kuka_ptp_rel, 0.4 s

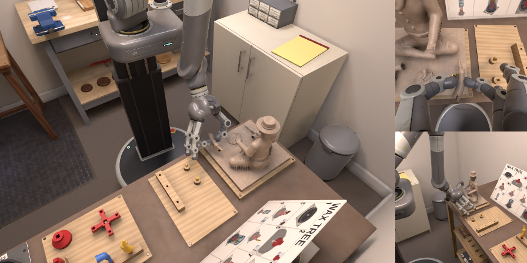R joints -24 45 -1 143 32 -50 106, 487 116 74, 59 1 -81, 5 -100 2, 12, tips 0 -20 157, 30 95 176, 0 15 160, -30 94 176. Torso joints 919. Camera 950 -168 774, -58 28 -76, 44 90 -1

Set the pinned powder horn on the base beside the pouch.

PTP_REL {A1 1.34, A2 3.46, A3 0.80, A4 -2.26, A5 -4.61, A6 -2.22, A7 -0.59}
GRIP(0.0)
SET_thumb({thumb_x 0.0, thumb_y 0.1, thumb_z 1.1})
SET_middle({middle_x 0.0, middle_y 1.0, middle_z 1.2})
